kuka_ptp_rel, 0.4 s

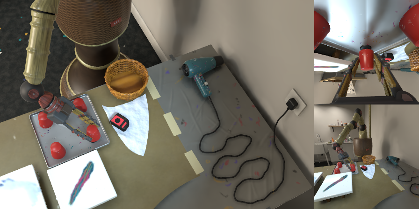R joints 56 35 96 1 56 60 -122, 538 -401 62, 61 37 -70, -52 86 0, 49. Torso joints 320. Base. Camera 1131 -662 1370, -34 36 -87, 66 75 5

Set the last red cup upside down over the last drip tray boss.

PTP_REL {A1 -0.05, A2 2.05, A3 -1.85, A4 0.89, A5 0.53, A6 -0.79, A7 -1.19}
GRIP(43.5)
SET_torso({t1 2.6})
